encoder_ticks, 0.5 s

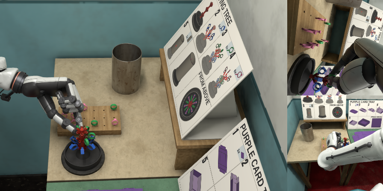R joints -26 9 133 -114 77 49, 554 -47 112, 8 -89 -45, 100 4 8, 0, tips 21 56 176, 23 74 178, 9 64 89, -14 61 79, -31 59 72. Torso joints 455. Base. Camera 134 -906 1157, 44 57 -69, 83 -56 6
1752,2152,3560,748,2922,2603,0,21,56,176,23,74,178,9,64,89,-14,61,79,-31,59,72,455,0,0,2048

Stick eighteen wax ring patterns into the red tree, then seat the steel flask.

1756,2154,3563,743,2919,2609,0,22,63,174,25,67,176,9,64,89,-14,61,79,-30,59,72,455,0,0,2048
